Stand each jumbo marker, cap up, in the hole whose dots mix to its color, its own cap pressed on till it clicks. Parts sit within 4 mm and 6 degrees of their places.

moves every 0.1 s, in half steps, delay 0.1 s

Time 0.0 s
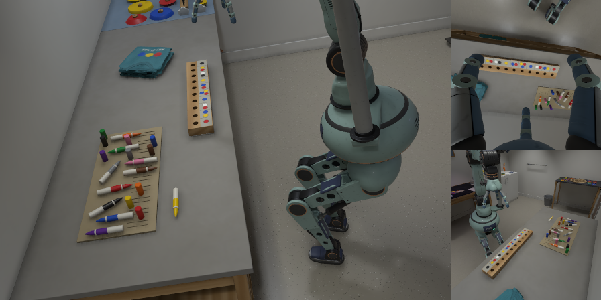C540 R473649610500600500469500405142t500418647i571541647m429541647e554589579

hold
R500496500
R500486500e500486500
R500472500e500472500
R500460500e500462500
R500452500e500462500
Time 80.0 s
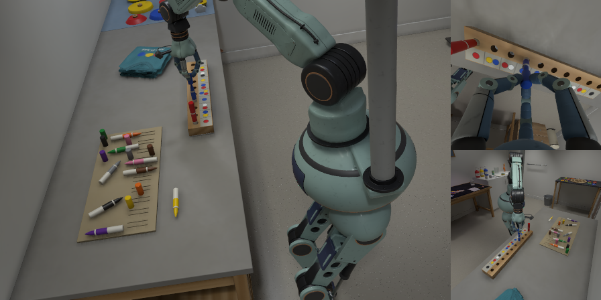C540 R440698597501600500510500600012t500485645i513508645m489507645e489595538

R502524501
R500522500
R500518500
R500514500
R500512500
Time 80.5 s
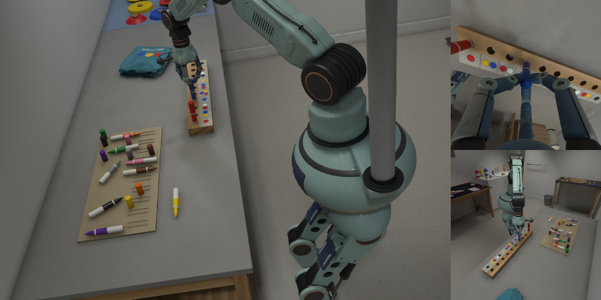C540 R441704597501600500510499600012t500485645i513508645m489507645e488598539

R500510500
R500510500
R500512500
R500512500m528484479
hold
hold
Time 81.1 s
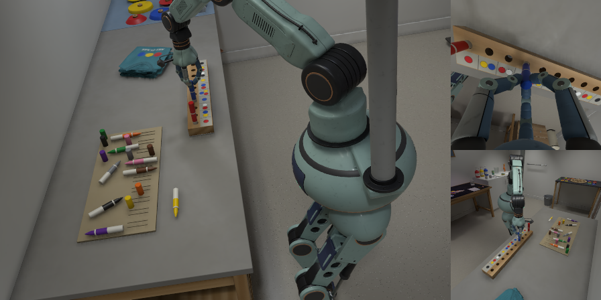C540 R440705597501600501510499600012t500485645i513507645m489507645e488599539

R500504500t500512494i484490491m515491491
R501498498t500499500i499500500m501500500
Rt500498500i502501500m499501500
R500500500t500496500i503502500m497502500
R500498500t500492500i507504500m492504500
R500492497t500492500i508504500m490505500
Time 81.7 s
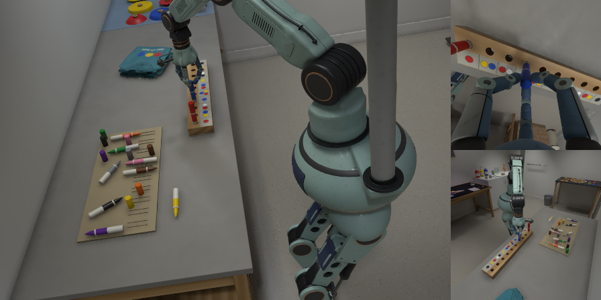C540 R441704597501600500510499600022t500480646i517510646m485509646e488598539

R495480486t500495501i505503501m493504501
R488470469500498500500
R473474436
R459484403498496499500
R452496386
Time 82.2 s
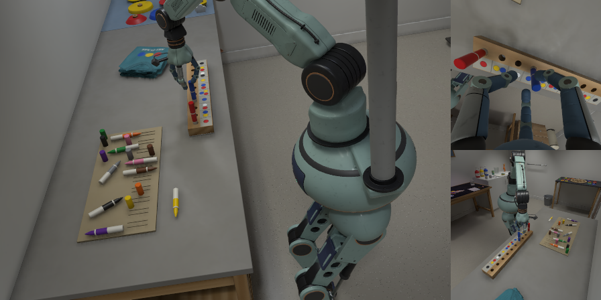C540 R435699584501600500508500600034t500475647i522513647m478513647e486591531

R452502386498496499500
R454506387498496499500
R454508387497496498500
R454508387498496499500
R454510387498496499500
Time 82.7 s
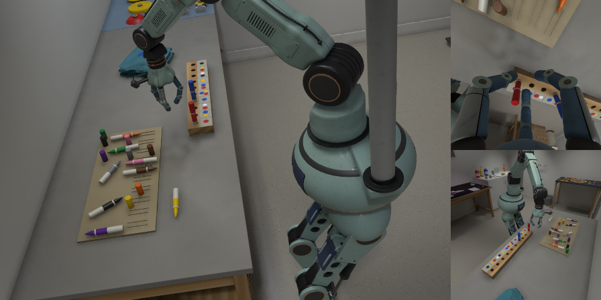C540 R422700553503600500504500600034t500475647i522513647m478513647e480587516

R454512387498496499500
R455514388498496499500
R454516387498494499500
R454516390
R454516387497496500500
